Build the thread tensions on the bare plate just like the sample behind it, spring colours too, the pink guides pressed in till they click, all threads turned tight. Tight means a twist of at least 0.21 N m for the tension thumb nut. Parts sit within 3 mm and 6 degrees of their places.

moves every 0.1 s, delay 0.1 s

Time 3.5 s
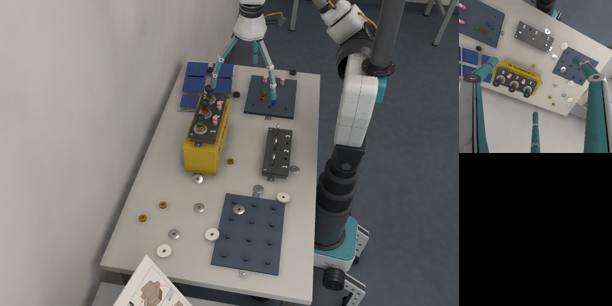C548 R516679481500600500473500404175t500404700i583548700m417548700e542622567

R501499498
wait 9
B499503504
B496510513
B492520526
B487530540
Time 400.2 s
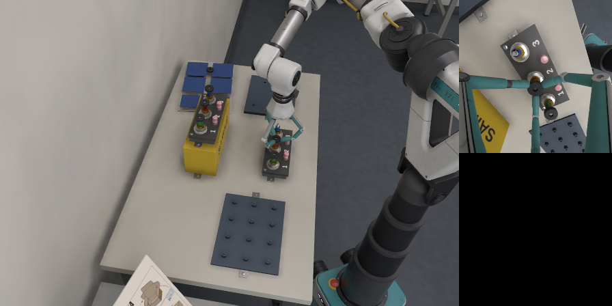C548 R544753491500600500518500402024t500482667i516509667m484510667e581638559

R501499499500552500500
R501499499500530500500
hold
hold
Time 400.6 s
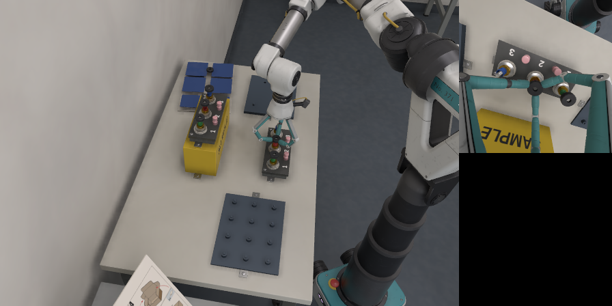C548 R543753490500600500464500407024t500482667i516509667m484509667e581638559

hold
hold
R501498500500499500500t500504498i494497497m505496497
R501498500500498500500t500501500i499500500m501500500
R501498500500497500500t500499500i501500500m499500500
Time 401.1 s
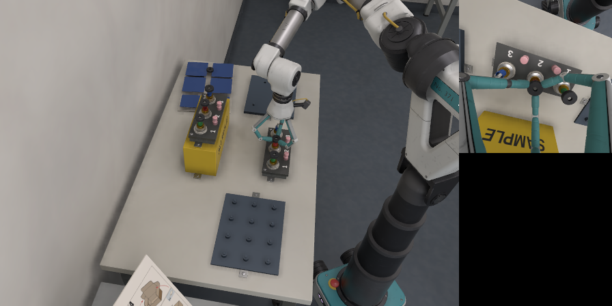C548 R543753491500600500463500407025t500481667i516510667m484509667e581638559

R501499499500493500500t500498500i502501500m498501500
R501499499500475500500t500498500m498501500
R501499499500455500500t500497500i502501500m498501500
R501499499500439500500i502501500m498501500
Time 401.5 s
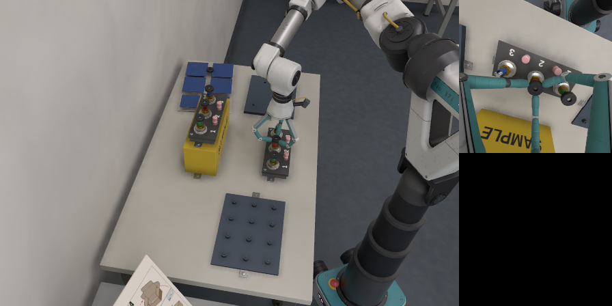C548 R543753491500600500476500403029t500479667i518511667m482510667e581637559

R501499499500432500500
R501498499500429500500i501500500m498501500
R502499499500429500500i501500500
R502498499500429501500t500499500
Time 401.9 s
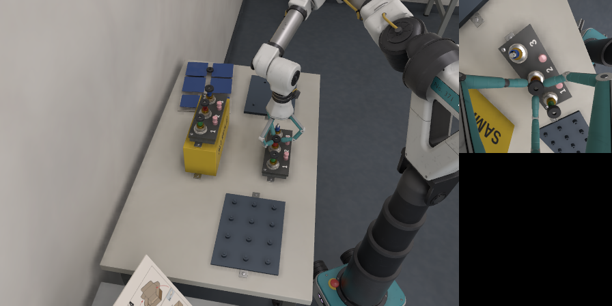C548 R543753491501600500547499412034t500477667i520511667m480512667e581637559

R502499499500429501500e504501502
R502499499500428501500
R501499499500428501500
R501499499500428500500
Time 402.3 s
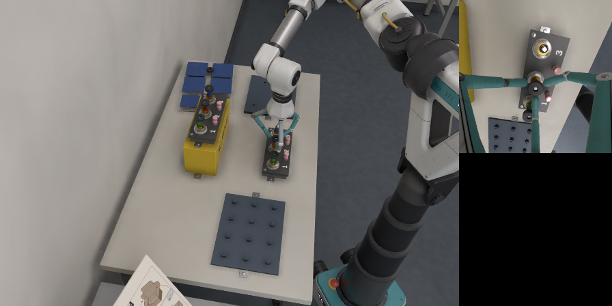C548 R543753491500600500596500471035t500476667i520512667m479512668e581638559

R501499499501428500500
R501499499501428500500
R501498499500428501500
R502499499500429500500
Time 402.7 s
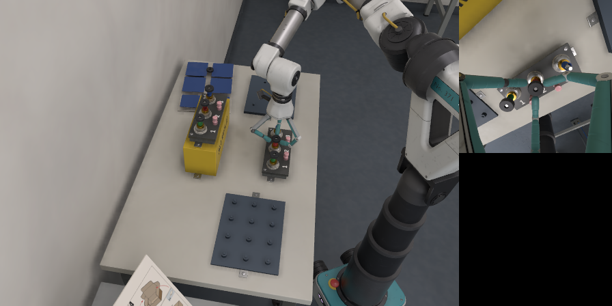C548 R543753491500600500588500547035t500476667i520512667m479512668e580637559

R502499499500429500500
R501499499500429500500
R501499499500428500500
R501499499500428500500
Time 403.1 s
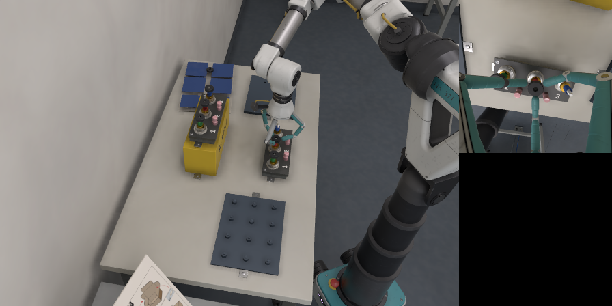C548 R543753491500600500520500598035t500476667i520512667m479512668e580637558

R501499499500428500500
R501499499500429500500
R501498499500429500500
R502499499500429500500e504500502
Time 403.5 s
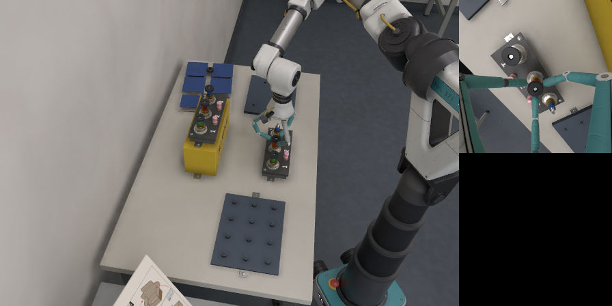C548 R543753491500600500445500583035t500476667i520512667m479512668e580637558

R502499499500428500500
R501499499500428500500
R501499499500428500500
R501499499500428500500
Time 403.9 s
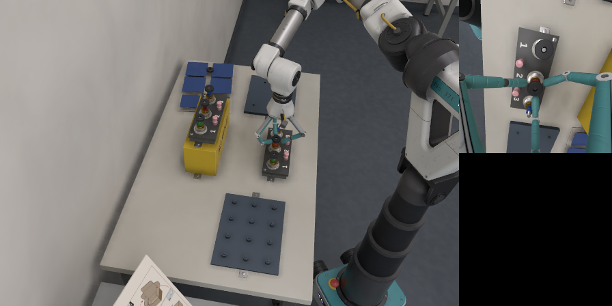C548 R543753491500600500402500520035t500476667i520512667m479512668e580637559

R501499499500432500500
R501499500500450500500
hold
hold
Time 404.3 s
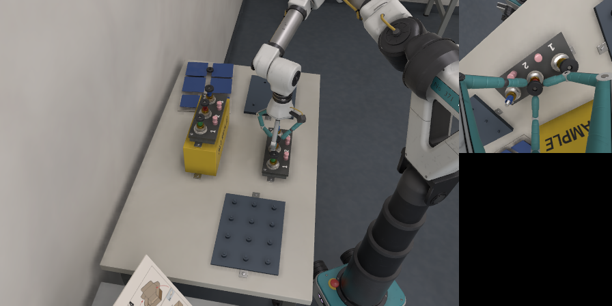C548 R543753491500600500408500460035t500476667i520512667m479512668e580636558

R502498499
R502498499500499500500
hold
hold
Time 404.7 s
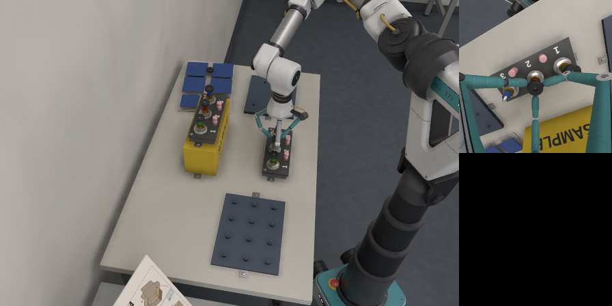C548 R543753491500600500409500458035t500476667i520512667m479512668e580636558

hold
R501499499500501500500t500505500i496498500m504498500
R501499499500502500500
R501499499500504500500t500505500i496498500m504498500
R501499499500504500500t500500501i499500500m504498500
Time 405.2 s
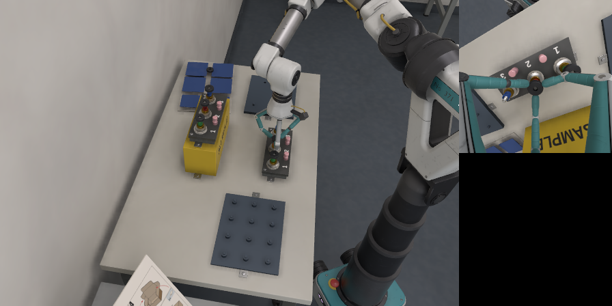C548 R543753491500600500409500459027t500480667i517510668m483510668e580636558

R501499499500504500500t500499500m504497500
R501499499500508500500t500504498i496497498m504498498
R502499499500525500500t500511493i488493493m510494493
R502499498500546500500t500514492i485491491m513492491
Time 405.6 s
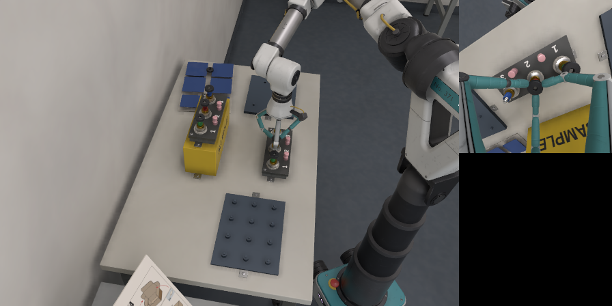C548 R543753491500600500405500468024t500481667i516509667m485510667e580636558

R502499498500562500500
R502499498500570500500m513491492
R501499498500572500500t500513493i484491491m514490491
R501499498500573500500t500515492i482490490m516489489
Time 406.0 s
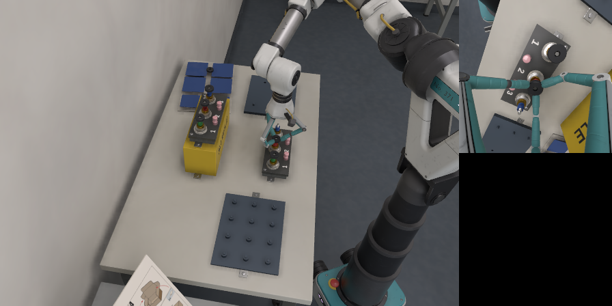C548 R543753491500600500407500537024t500482666i516509667m485510667e580636558

R501499498500573500500t500516491i480489488m518487488
R501499498500573500500e502501501
R501499498500573500500i480488488
R501498498500573500500
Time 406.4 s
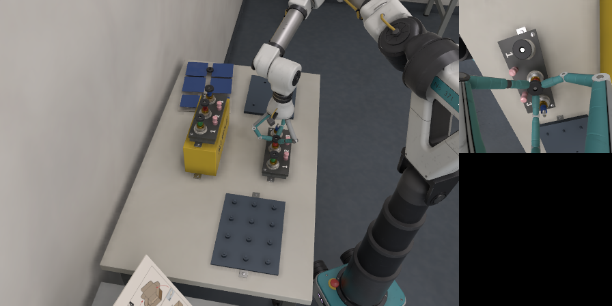C548 R544753491500600500462500592024t500482666i516509667m485510667e580636559

R501499498500573500500
R500499498500573500500
R500499498500573500500
R500499498500573500500
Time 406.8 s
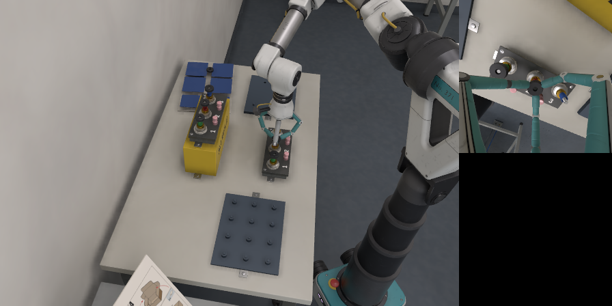C548 R544753491500600500540500592024t500482666i516509667m485510667e580637559

R500499498500573500500
R500499499500573500500e504502502
R500499499500571500500
R500498499500569500500t500516491i479490488m517485487
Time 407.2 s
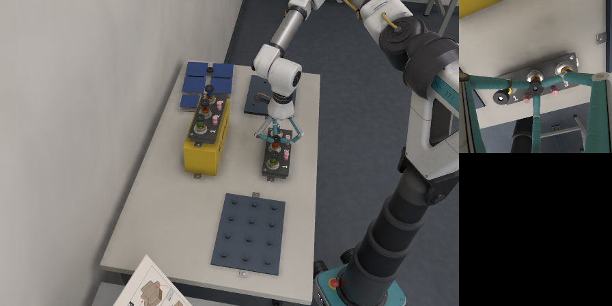C548 R544753490500600500593500536024t500482666i517507667m487511667e580638559

R500498500500565500500
R500498500500561500500i477492488m515483487
R500498500500556500500
R500498501500551501500
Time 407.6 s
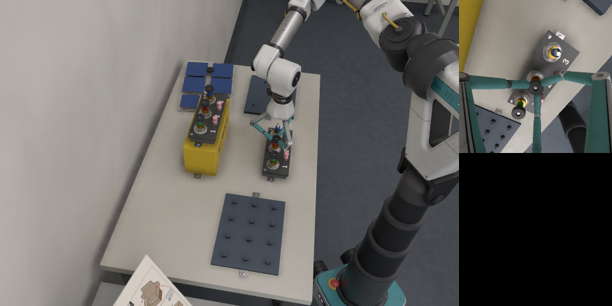C548 R544753490501600500595499470024t500482666i518506667m488512667e580638559

R500498501500546501500i476494487m514482487
R501499501500541501500
R502499501500536500500
R503499501500532500500i473497487m513484489
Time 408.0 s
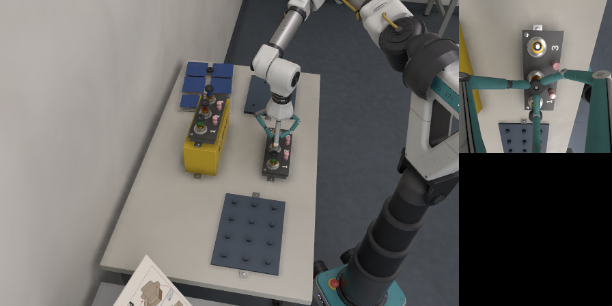C548 R543753490500600500572500431023t500483666i521505667m488510666e580638558

R503499501500529501500
R503499501500526501500i471498486
R504499501500519501500
Rt500515492i471500486m512482489
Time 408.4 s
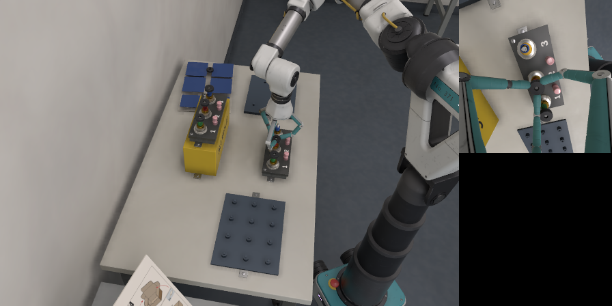C548 R543753491501600500551500414023t500484665i519503667m486512666e580638559

Ri472501486m515480489
R501499498
Rt500512494i472503485m515479488
hold
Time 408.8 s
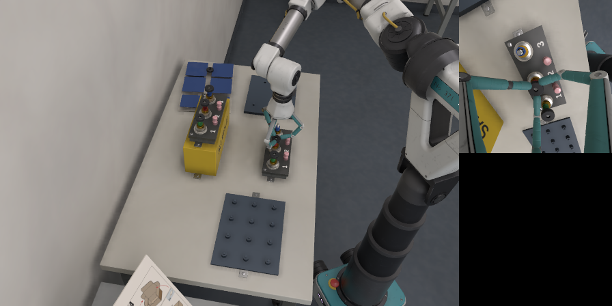C548 R544753491500600500547500412022t500485664i518503667m485512666e581637559

Rt500506498i486498493m509490495
R501500498500501500500t500500501i500500501m501500500
R501500498t500499500i501500500m499500500
R501500498t500499499i501501500m498501500
Rt500499499i502502499m497500500
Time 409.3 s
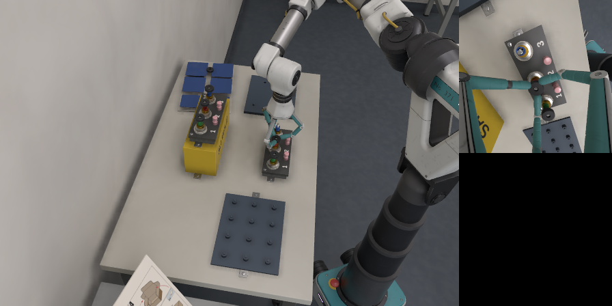C548 R543753491500600500547500412026t500483664i520503668m484513667e581637559

Rt500498500i502503500m497501500
Rt500497500i503503500m497501500
Rt500497500m498501500
Rt500497500
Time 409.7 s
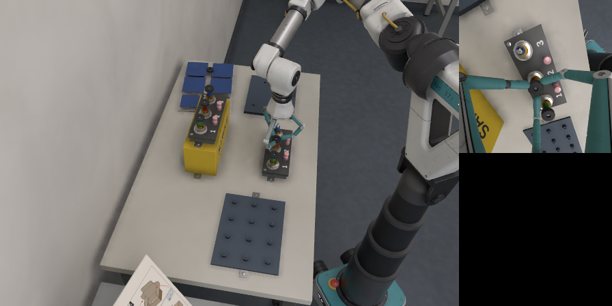C548 R543753491500600500547500412032t500480664i523506668m481514667e581638559

Rt500499501i501502500
R501493499t500499502i500504500m499499500
R501483498500498500500t500498503i499504500
R500476491500492500500i498503499m499498500
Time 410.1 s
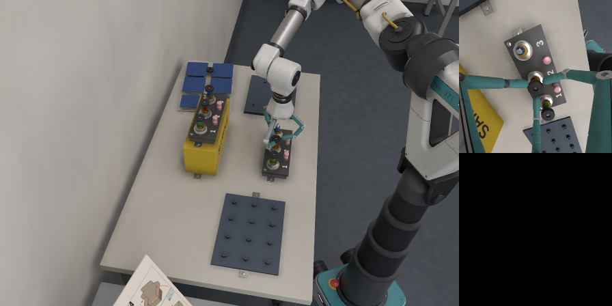C548 R543751490500600500547500412035t500477666i523510668m480513667e581637559

R498475481500482500500
R496482470500469500500i499501500m499499501
R494491459500458500500i500501500
R494500457500456500500
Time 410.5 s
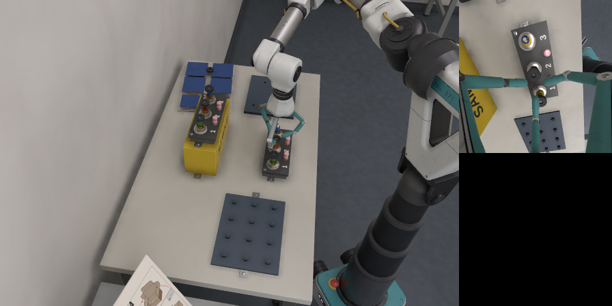C548 R542745481500600500574500432036t500476667i521512667m479512668e577640557

R495509463500462500500
R497514474500474500500
R499516486
R501514494500494501500
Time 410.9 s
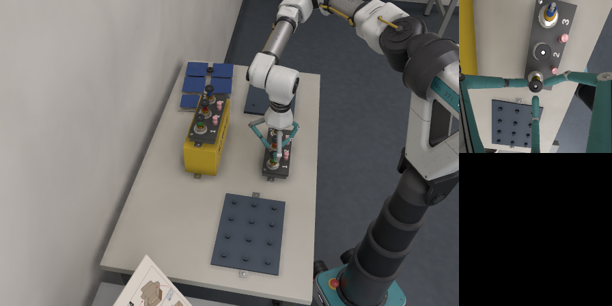C548 R540749473501600500589499455036t500476667i521512667m479512668e567648553

R501512498
R502508499
R501505499
R501501499500500500500
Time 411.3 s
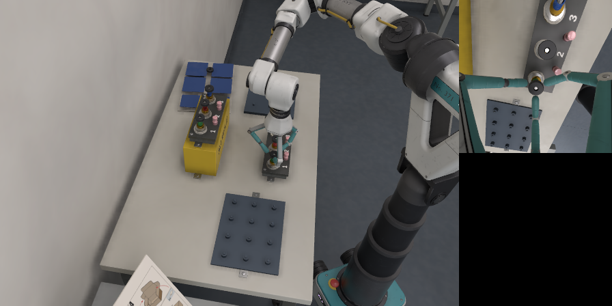C548 R540753473500600500590500457036t500476667i521512667m479512668e566649552

hold
hold
hold
R502499498500501500500t500504500i496498500m505497499
R502500498500502500500
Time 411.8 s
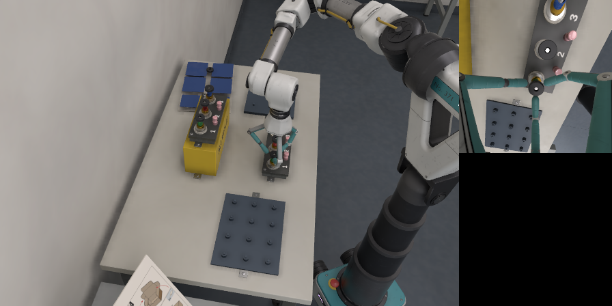C548 R540753473500600500590500457034t500477667i521511667m480512668e566650552

R502500498500503500500t500504501i496498501m505497500
R502499499500504500500t500504500i496498500m504498500
R501499499500504500500t500501500i499500500m501500500
R501499499500506500500t500506496i492496495m507496495
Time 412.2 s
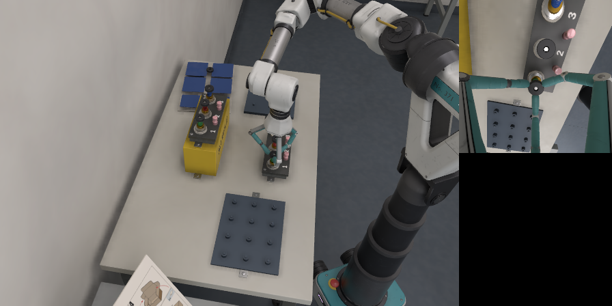C548 R540753473500600500589500453026t500481668i518510668m484509668e566650552

R501499499500514500500t500513492i484491490m515491490
R502499499500522500500t500517489i479489487m520488487
R501498498500528500500
R501498499501529500500t500515491
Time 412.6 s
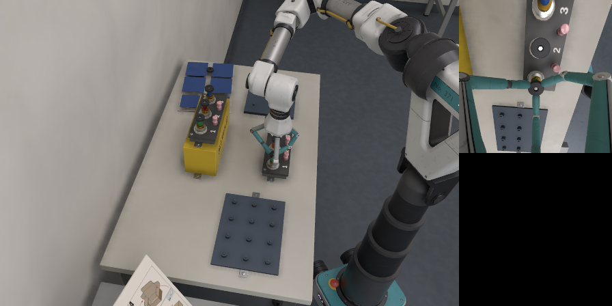C548 R540753473500600499578499438024t500483665i519507667m486511666e566650552

R501498499501528500500i477492487m518486488
R502498499501526501500
R502498499500523501500t500514492i475495487m516483488
R502499499500520501500t500512494i474496486
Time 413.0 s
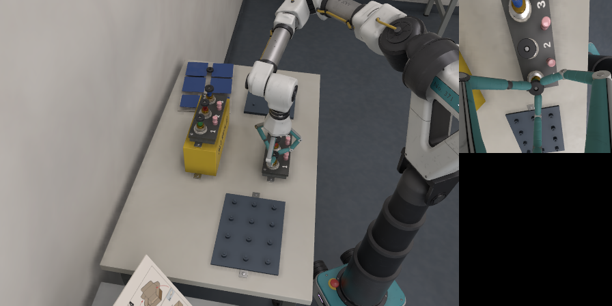C548 R540753473500600500557500418023t500485663i520504667m488514667e566650552

R502499498500517500500t500511495i473498486m515480487
R502499499500514500500
R502499499500510500500i472499486m513478487
hold
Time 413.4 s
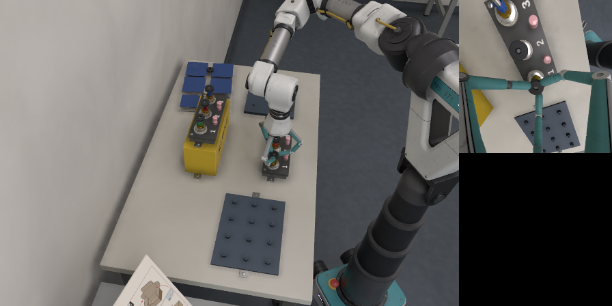C548 R540753473500600500544500410023t500484664i519506667m490514667e566650552

Rt500512495i473498486m512477486
hold
hold
Rt500506498i487497494m508490494
Rt500500499i500499500m501500500
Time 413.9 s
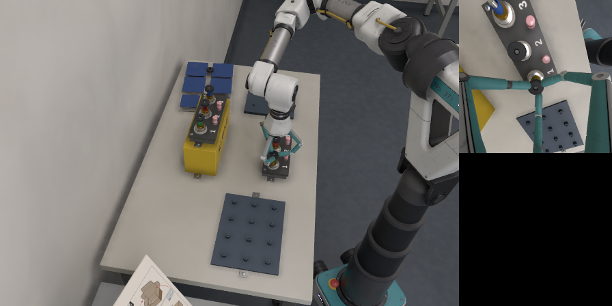C548 R540753473500600500543500410023t500484664i518507667m489514667e566650552

Rt500499500i501500500m499500500
Rt500498500i501501500m498501500
Rt500498500i501502500m497501500
Rt500497500i502502500m497501500
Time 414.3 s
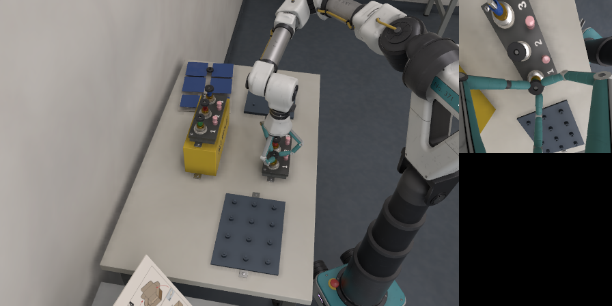C548 R540753473500600500542500409028t500481663i520508667m487515667e566650552

Rt500496501i503502500m497501500
Ri502501500
R501496499m496500500
R501490499t500499502i499501500m495498500
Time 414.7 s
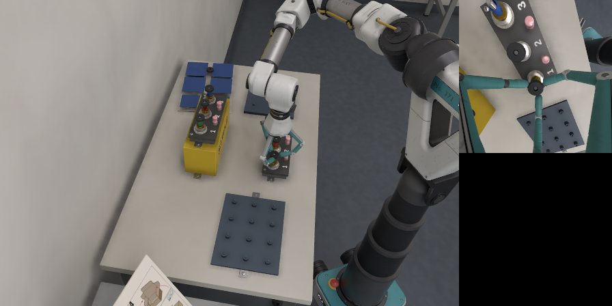C548 R540753473500600500542500409033t500478664i522510667m484516667e566650552

R501483499t500499502i499502500m496497500
R501478499t500499502i499502500m497497500
R501480499t500499501
R501486499t500499501
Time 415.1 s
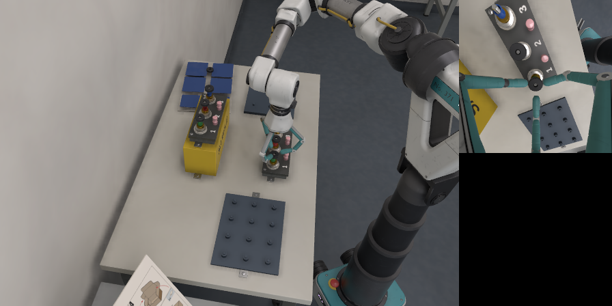C548 R540747473500600500542500409035t500476667i521512667m479513668e567648553

hold
hold
hold
hold
B498498500
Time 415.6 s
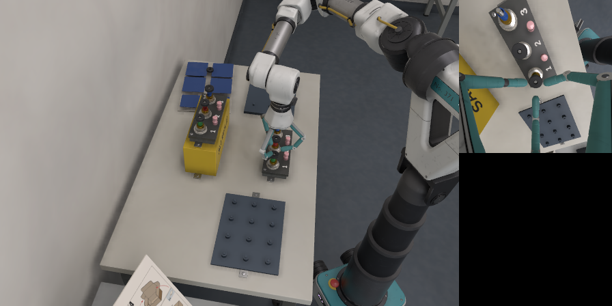C548 R540746473500600500542500409036t500476667i521512667m479512668e567648553

B494490500
R502499500 B487479500
B480467501
B474458501
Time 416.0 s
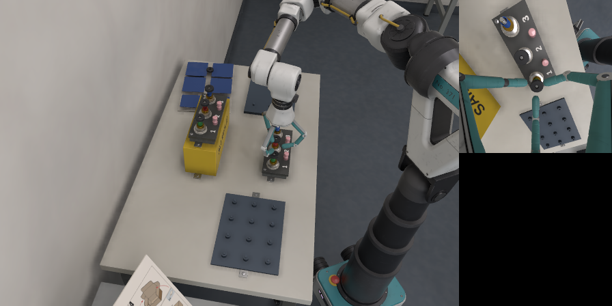C548 R542746480500600501542501409036t500476667i521512667m479512668e570647562

B470450501
B467445501
B465443501
B465444500
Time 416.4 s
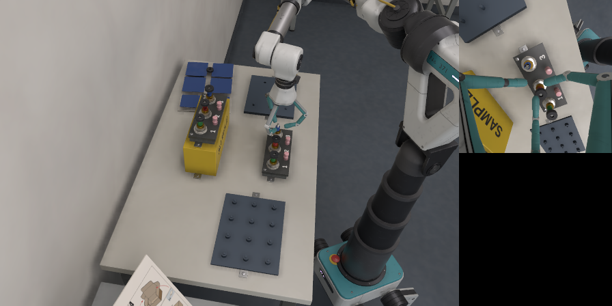C548 R547746510500600500542500409036t500476667i521512667m479512668e574647587

B466446500
B469451501
B473457501
B478466500
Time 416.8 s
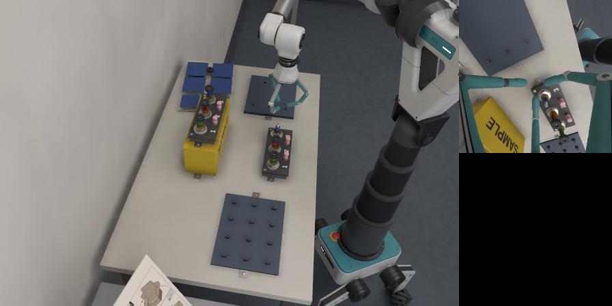C548 R551746531500600499542499409036t500476667i521512667m479512668e578648610

B485476500
B492488500
hold
hold
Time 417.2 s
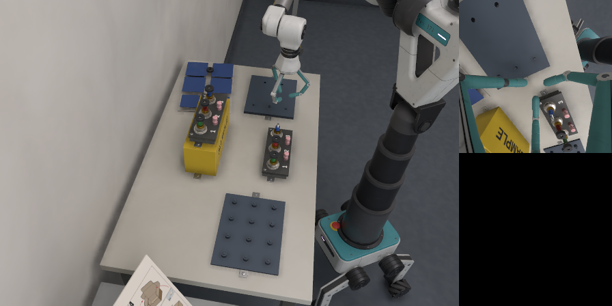C548 R553746538500600500542500409036t500476667i521512667m479512668e579649617

hold
hold
hold
hold
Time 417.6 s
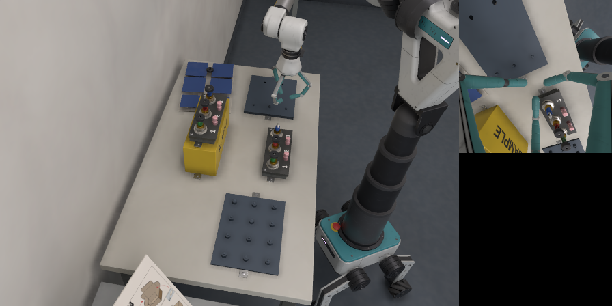C548 R553746537500600500542500409036t500476667i521512667m479512668e580648617

hold
hold
hold
R499499501500498500500i499500500m500499500
R490498510500485500500t500501500
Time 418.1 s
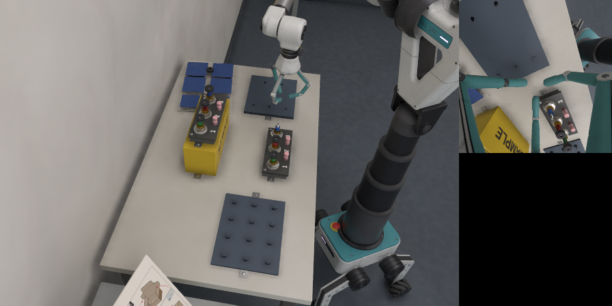C548 R553746538500600500542500409036t500476667i521512667m479512668e580648618

R478498522500470500500
R465498534500454500500m501500500
R456498543500443501500
R451498548500437501500
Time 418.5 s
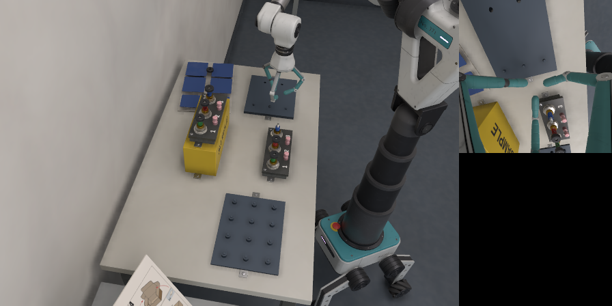C548 R544746546501600500575499434034t500477667i520512667m480512668e584644620

R449499549500434501500
R449500550500433501500
R449502550500432501500
R449503550500432501500
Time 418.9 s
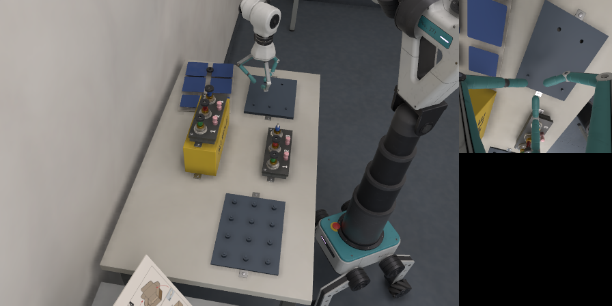C548 R527746562501600500600499500034t500477667i520512667m480512668e586642621

R448505551500431501500
R448507551500430501500
R447509552500430501500
R448511552500430501500
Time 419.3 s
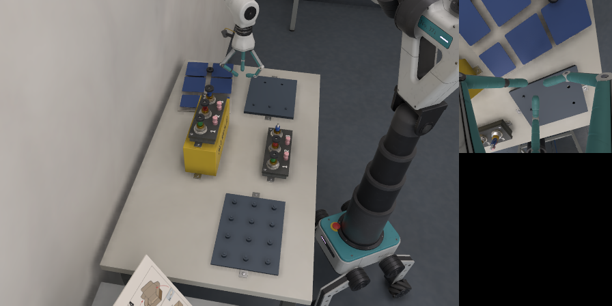C548 R513748577501600499579500561034t500477667i520512667m480512668e583644620

R448512551500430501500
R449513550500431502500
R450514549501432502500e472523481
R457516543501441502500
